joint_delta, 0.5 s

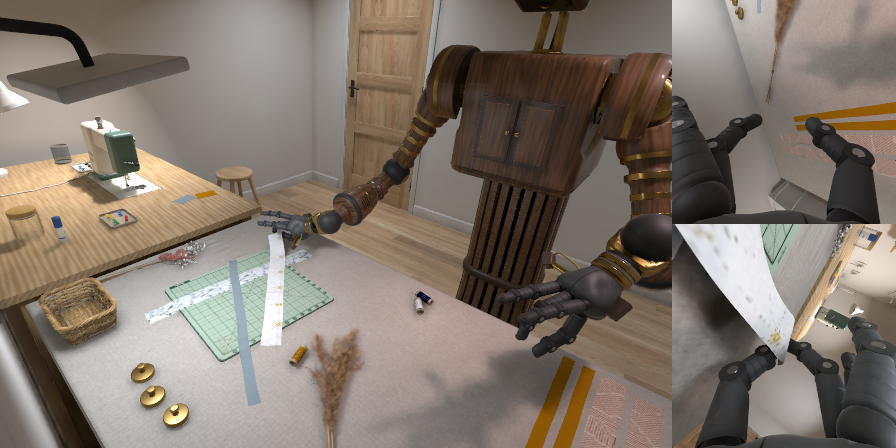R joints -9 27 86 -41 -72 68, 427 -630 51, 20 -89 -41, 53 -25 81, 0, tips 0 -9 145, 23 78 145, 0 6 149, -23 78 145. L joints 14 21 112 41 -82 -17, 619 242 260, 61 -37 -70, -61 35 -71, 50, tips 0 35 145, 23 -102 129, 0 -33 147, -23 -103 129. Torso joints 814. Camera 1168 295 687, -67 -59 -46, -67 74 3

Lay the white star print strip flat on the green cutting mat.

R485519520531497507549t500474500i500524485m500528498r500522486 L500500500500500500501t500500500i500500500m500500500r500501501
